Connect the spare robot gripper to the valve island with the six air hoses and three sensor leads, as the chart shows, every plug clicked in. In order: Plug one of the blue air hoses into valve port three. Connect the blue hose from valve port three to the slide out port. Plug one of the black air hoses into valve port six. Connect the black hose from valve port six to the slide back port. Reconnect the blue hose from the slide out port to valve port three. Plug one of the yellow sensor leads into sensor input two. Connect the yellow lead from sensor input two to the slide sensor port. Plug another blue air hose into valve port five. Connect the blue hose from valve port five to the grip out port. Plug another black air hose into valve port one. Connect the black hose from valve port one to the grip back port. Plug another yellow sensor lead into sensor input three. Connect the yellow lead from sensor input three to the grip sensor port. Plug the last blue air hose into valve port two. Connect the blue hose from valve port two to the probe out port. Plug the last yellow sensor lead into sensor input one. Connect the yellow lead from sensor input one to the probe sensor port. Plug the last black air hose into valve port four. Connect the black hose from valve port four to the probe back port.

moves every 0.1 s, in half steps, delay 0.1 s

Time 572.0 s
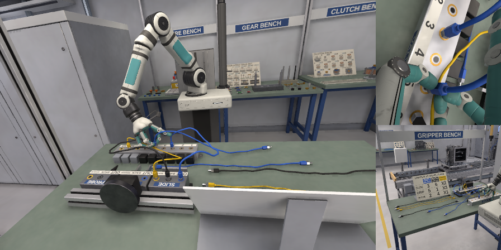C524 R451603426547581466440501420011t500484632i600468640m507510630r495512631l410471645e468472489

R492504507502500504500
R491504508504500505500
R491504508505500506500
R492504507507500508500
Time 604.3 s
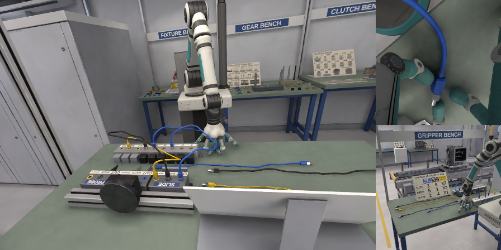C524 R523620428500600500483500401034t500478632i608465633m513518632r482525634l392465634e515468477

Ri499500501
Rt500499500m501500500
Rt500501500i501500499m499499500l501500500
hold
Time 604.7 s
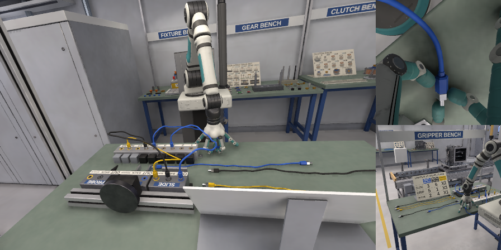C524 R523620428500600500483500401032t500479631i607465635m513517632r482524632l393465635e515468477

hold
R499488502i499500501l503501502
R500476503500498500500t500499500i500499500m500500499r501499500l501500501
R505462504500492500500t500497500i503499497m501502500r503497500l496499497
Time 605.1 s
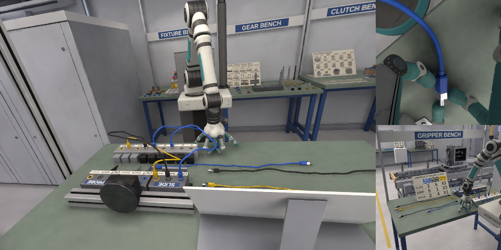C524 R523617429500600500484500401031t500481632i607465635m512516632r482524632l396466636e515466479

R513452502500484500500t500495501i505499495m502503501r503496501l492498494
R523456502500466500500i504499497m502503501l493498494
R529466505500450500500i506498495r502498500
R519478504500436500500i506498495
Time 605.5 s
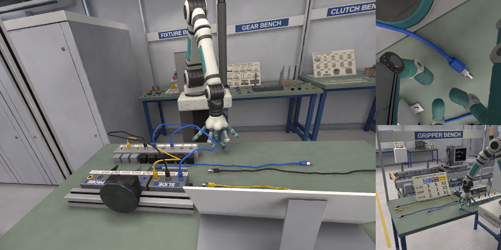C524 R528608429500600500513500401033t500476633i611464631m514519633r485520633l389464631e516463487

R506488502500430500500i503499497l497499497
R498496503500428500500
R496498505500426500500
R495498504500426500500l498499498
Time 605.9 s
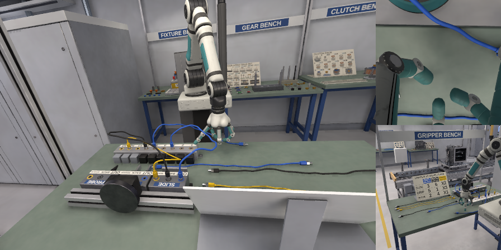C524 R528607429500600500558500418033t500476633i613463629m514520633r486520633l388464630e516462488

R496498502500430500500
R496498502500446500500
R498498503500464500500
R498498503500482500500
